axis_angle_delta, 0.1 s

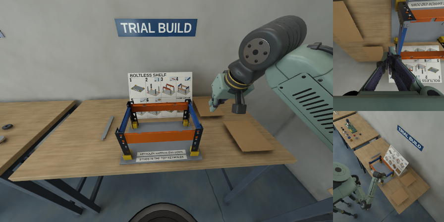R 575 -211 269, 49 -3 -87, 6 100 -1, 0. Base. Head -4 38. Camera 242 -6 510, 79 -6 -61, -7 -100 0

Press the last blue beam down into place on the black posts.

position: 0.7 2.9 -2.0; rotation: 0.10 0.86 0.50 3.8; gripper: 0.5
base: 0.0 0.0 0.0
